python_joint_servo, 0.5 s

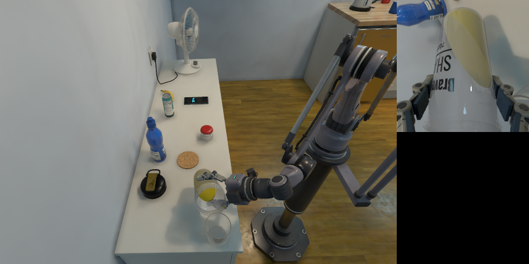R joints -43 30 146 -56 69 6, 493 215 948, 79 -31 -52, -33 50 -80, 81. Camera 497 583 1558, 2 -72 -69, -100 1 -4
arm.servo_j([-0.757, 0.525, 2.541, -0.973, 1.197, 0.108])
arm.gripper.move(0.081)

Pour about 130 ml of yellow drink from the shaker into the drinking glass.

arm.servo_j([-0.819, 0.654, 2.668, -1.118, 1.318, 0.024])
arm.gripper.move(0.071)
